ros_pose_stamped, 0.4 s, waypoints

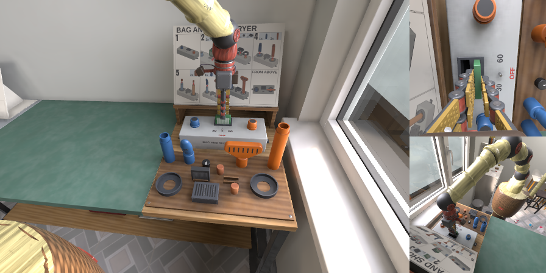R 765 -145 91, -1 1 -100, -95 -32 1, 10. Base. Camera 182 -359 517, 67 34 -66, 42 -91 -5
pose: {position: {x: 0.7646, y: -0.1451, z: 0.0911}, orientation: {x: 0.813, y: -0.583, z: -0.006, w: 0.001}}
gripper: {position: 0.0102}
base: {forward: 0.0000, left: 0.0000, turn_left: 0.000}

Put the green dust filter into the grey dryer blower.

pose: {position: {x: 0.7645, y: -0.1452, z: 0.0796}, orientation: {x: 0.813, y: -0.583, z: -0.006, w: 0.001}}
gripper: {position: 0.0065}
base: {forward: 0.0002, left: 0.0000, turn_left: 0.000}
